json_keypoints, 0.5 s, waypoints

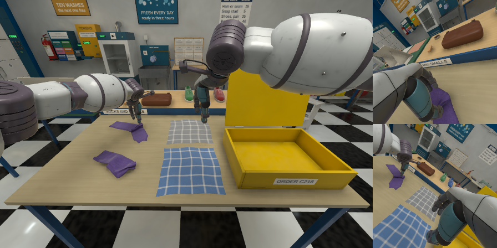R 720 -61 279, 1 -1 -100, 100 9 1, 56, tips 22 19 154, 34 96 155, 9 96 155. L 1036 315 80, -1 1 -100, -81 -59 0, 50, tips 21 -23 153, 33 -93 155, 9 -94 154. Base. Head 0 32. Camera 246 0 520, 85 0 -52, 0 -100 0
{"right": {"points": [718.7, -59.7, 399.2, 682.0, -64.3, 278.9, 757.6, -57.2, 279.5], "thumb": [21.6, 19.5, 153.5], "index": [33.6, 95.7, 154.7], "middle": [8.7, 96.1, 154.5]}, "left": {"points": [1036.9, 314.3, 199.6, 1008.0, 294.2, 79.6, 1064.5, 335.9, 79.5], "thumb": [21.1, -22.7, 152.7], "index": [33.3, -92.8, 154.7], "middle": [9.3, -93.8, 154.5]}, "base": [0.0, 0.0, 0.000], "head": [-0.001, 0.550]}

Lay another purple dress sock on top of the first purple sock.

{"right": {"points": [718.7, -60.0, 399.0, 682.2, -64.6, 278.7, 757.5, -57.5, 279.4], "thumb": [21.5, 19.9, 153.5], "index": [33.6, 95.9, 154.7], "middle": [8.7, 95.3, 154.5]}, "left": {"points": [1036.9, 316.0, 140.2, 1008.1, 294.9, 20.4, 1064.4, 336.4, 20.0], "thumb": [21.0, -22.8, 152.7], "index": [33.2, -92.7, 154.7], "middle": [9.3, -93.7, 154.5]}, "base": [0.2, -0.1, 0.000], "head": [-0.003, 0.550]}
